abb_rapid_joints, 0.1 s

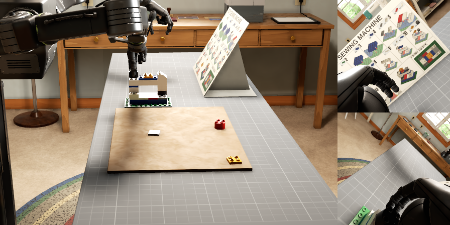R joints 103 23 -104 115 98 -40 -1, 381 76 116, 0 0 -100, 0 100 0, 24, tips 12 19 104, 20 56 105, 6 57 105, -9 36 47, -18 35 42. L joints 121 81 -108 119 77 -69 41, 483 340 202, 0 0 -100, -100 1 0, 44, tips 13 -11 104, 20 -67 105, 5 -67 105, -9 -34 55, -18 -32 50. Torso joints 639. Base. Camera 392 -1668 565, 6 94 -32, 100 -6 0
T_ROB_R: MoveAbsJ [102.6,23.4,-104.4,114.6,97.6,-39.6,-1.2], vmax, fine, tool0;
T_ROB_R: g_MoveTo 24.3;
T_ROB_R: Set_thumb [12.2,19.2,104.4];
T_ROB_R: Set_index [20.4,55.6,105.0];
T_ROB_R: Set_middle [6.0,56.6,105.3];
T_ROB_R: Set_ring [-8.9,35.9,46.9];
T_ROB_R: Set_little [-18.5,35.3,42.5];
T_ROB_L: MoveAbsJ [121.2,80.6,-108.2,119.1,77.2,-69.4,40.7], vmax, fine, tool0;
T_ROB_L: g_MoveTo 43.7;
T_ROB_L: Set_thumb [13.2,-11.0,104.2];
T_ROB_L: Set_index [20.2,-67.1,105.5];
T_ROB_L: Set_middle [5.4,-67.3,105.2];
T_ROB_L: Set_ring [-8.6,-34.1,55.3];
T_ROB_L: Set_little [-17.9,-32.4,49.6];
Set_torso [639.4];
Set_base [0.0,0.0,0.0];

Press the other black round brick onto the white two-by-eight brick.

T_ROB_R: MoveAbsJ [102.5,23.3,-104.7,114.7,97.2,-39.6,-1.0], vmax, fine, tool0;
T_ROB_R: g_MoveTo 9.4;
T_ROB_R: Set_thumb [15.4,46.2,95.3];
T_ROB_R: Set_index [18.1,42.5,101.2];
T_ROB_R: Set_middle [4.4,42.9,100.1];
T_ROB_R: Set_ring [-9.1,36.1,46.8];
T_ROB_R: Set_little [-18.1,35.3,42.4];
T_ROB_L: g_MoveTo 43.8;
T_ROB_L: Set_thumb [13.1,-11.1,104.2];
T_ROB_L: Set_index [20.1,-67.5,105.5];
T_ROB_L: Set_middle [5.4,-67.4,105.1];
T_ROB_L: Set_ring [-8.7,-34.2,54.9];
T_ROB_L: Set_little [-17.6,-32.5,49.0];
